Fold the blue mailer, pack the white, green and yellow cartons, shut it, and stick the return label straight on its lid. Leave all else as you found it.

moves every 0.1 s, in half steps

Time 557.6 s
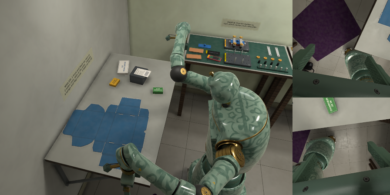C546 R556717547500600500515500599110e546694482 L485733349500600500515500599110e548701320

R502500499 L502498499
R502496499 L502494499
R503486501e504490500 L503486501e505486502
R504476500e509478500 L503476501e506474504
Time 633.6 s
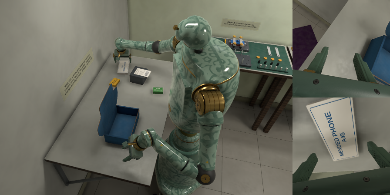C546 R455773618501596529400501502109e524716581 L473754395441580509490482598055e566733357

R499558494500498500497
R499564494
R500550498500500500497
R502528500
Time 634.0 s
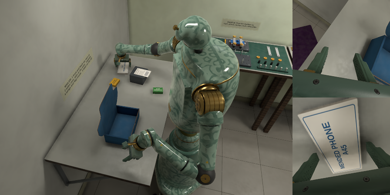C546 R455783618501596528400501502103e521718578 L473755395441580509490482598055e566733357

R500510500500500502497
hold
R502498500500500500497
hold
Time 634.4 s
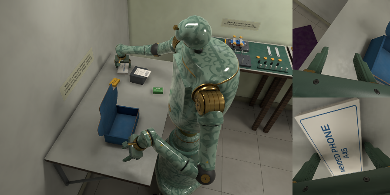C546 R455785618501596528400501502097e521718578 L473754395441580509490482598055e566733357

R500498500
hold
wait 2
R500500500500500500497
R500500500500500500496
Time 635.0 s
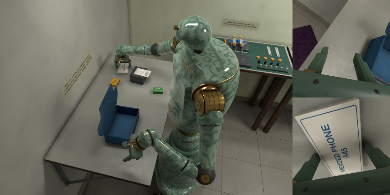C546 R455785618501596528400501502094e521718578 L473754395441580509490482598055e566733357

hold
R500498500500500500497
hold
R502500500500500500497
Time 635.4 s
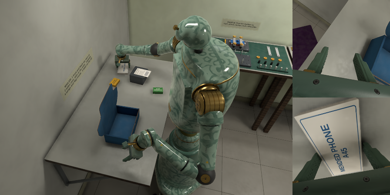C546 R455785618501596528400501502090e521718577 L473754395441580509490482598055e566733357

R502500500
R500500500500500500497
R500498500
R500498500500500500497
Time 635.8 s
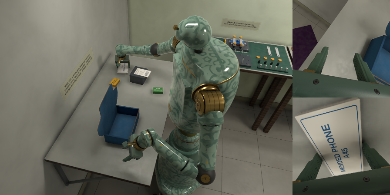C546 R455786618501596528400501502085e521718577 L473754395441580509490482598055e566733357

hold
R500492500
R500460500500500500496
R500424500502500500508
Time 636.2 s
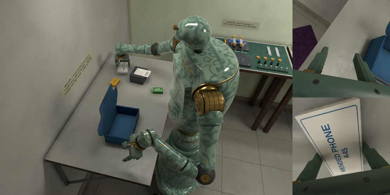C546 R455781618501596528400501502084e522718578 L472755395441580509490482598055e566733357

R502406496
R507408491500500500500
R517426472
R528446447500502500500
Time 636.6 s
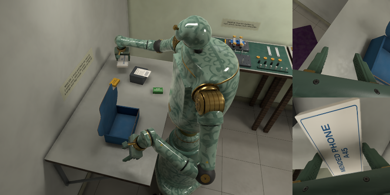C546 R457764613501596529400500502084e527715583 L472754395441580509490482598055e566733357

R541468420
R551484403498504500500
R556494394498504498500e548518501
R558496392498504498500
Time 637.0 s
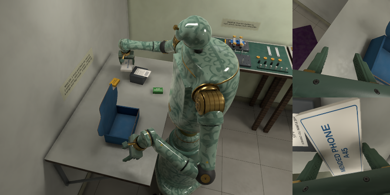C546 R467761594501596529400500504084e537718585 L473754395441580509490482598055e566733357

R557498392498504498500
R556496394498504498500
R556496394500504498500e511492509
R557496392500504500500e496480514
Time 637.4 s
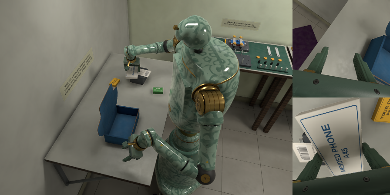C546 R478761572502595530400500506084e542717587 L473755395441580509490482598055e566733358

R557496390498504500500e482470518
R553496391e467474510
R543496390498504498500e446486494
R533496389e430492482
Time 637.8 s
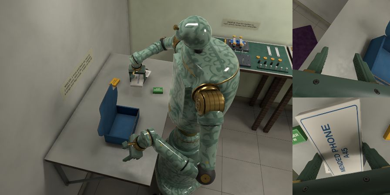C546 R488761549503595530400500509084e535713588 L473754395441580509490482598055e566733358

R519498387498504500500e413494468
R507500388498504500500e400496455
R493498384498504500500e390492439
R483498385498504500500e389486427
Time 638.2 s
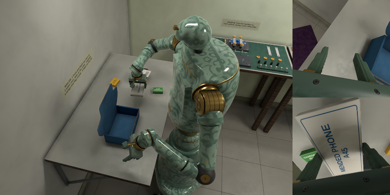C546 R488761527504596529401500512084e515712579 L473754395441580509490482598055e566733358

R473498384498504500500e395486414
R467500384498504500500e404486403
R465500383500504500500
R465500383500504500500
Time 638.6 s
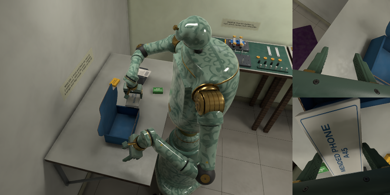C546 R481762503505596529401501516084e496709560 L473754395441580509490482598055e566733357

R465500383498504500500
R465500383498504502500e466506388
R465500383498504502500e477508383
R467500384e485506382
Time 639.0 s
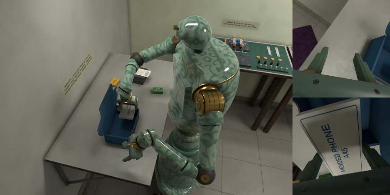C546 R474763480506596528402501519084e488710537 L473754395441580509490482598055e566733358

R465500381500504502500e494502377
R468500390500504502500
R480498429
hold
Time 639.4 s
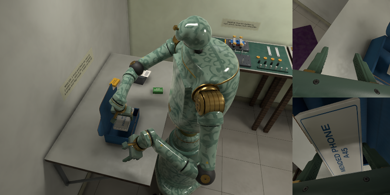C546 R468763461506596529402500521084e487710514 L473755394441580509490482598055e566733358

R500498498
hold
hold
hold
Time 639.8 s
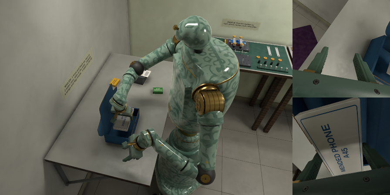C546 R468763462506596528402500520084e487710514 L473755394441580509490482598055e566733358

R500496500
R502492500
hold
hold
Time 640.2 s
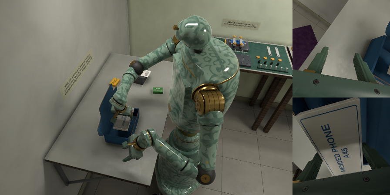C546 R468762461506596528402500520084e487709514 L473755394441580509490482598055e566733358

hold
R494522501
R488548503
R490566503
